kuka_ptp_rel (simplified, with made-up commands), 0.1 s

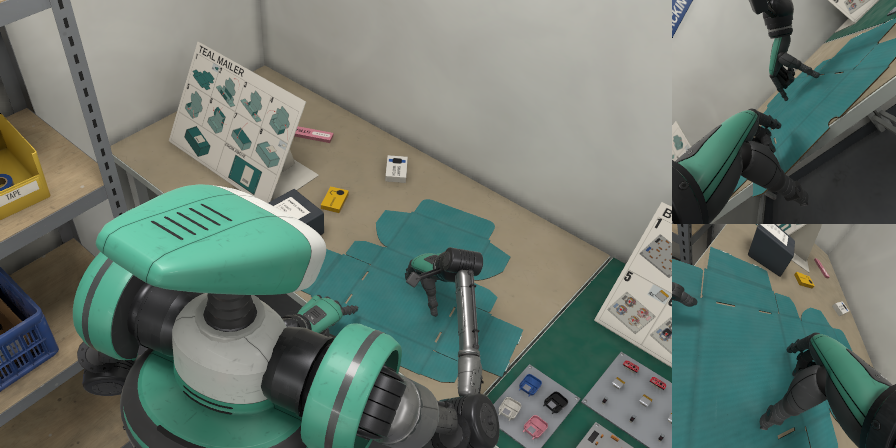R joints 37 29 -26 91 55 -74 -27, 547 -143 30, -2 0 -100, 62 78 -2, 72, tips 15 -12 123, 15 106 124, 6 44 74, -10 40 66, -21 39 60. L joints 4 25 -55 128 -35 -62 46, 378 -14 22, 44 -5 -90, -85 31 -43, 72, tips 15 12 123, 15 -106 124, 6 -43 74, -10 -40 66, -21 -39 60. Torso joints 253. Base. Camera -482 -426 1269, 64 31 -70, 44 -90 0

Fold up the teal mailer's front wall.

R: PTP_REL {A1 -0.03, A2 0.01, A3 -0.01, A4 -0.02, A5 0.00, A6 0.05, A7 -0.03}
R: GRIP(71.6)
